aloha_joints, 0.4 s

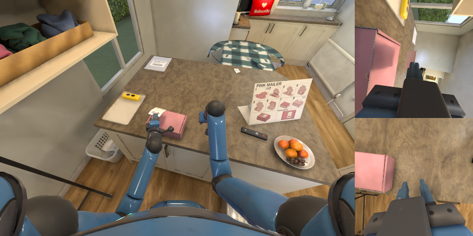R joints -8 17 118 -4 -113 6, 554 -161 1087, 38 -1 -92, 0 -100 1, 32. L joints -20 -6 116 -41 -41 124, 589 132 1097, 97 10 -20, 20 -7 98, 0. Torso joints 766. Base. Head 0 52. Camera 106 0 1686, 62 0 -78, 0 -100 0
[-0.350, -0.102, 2.029, -0.720, -0.713, 2.162, 0.00, -0.144, 0.297, 2.063, -0.067, -1.969, 0.109, 0.34, 0.766, 0.000, 0.000, 0.000, 0.001, 0.900]

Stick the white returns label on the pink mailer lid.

[-0.523, -0.064, 1.875, -0.987, -0.746, 2.458, 0.00, -0.261, 0.534, 1.673, -0.072, -1.952, 0.224, 0.34, 0.766, 0.000, 0.000, 0.000, 0.000, 0.900]
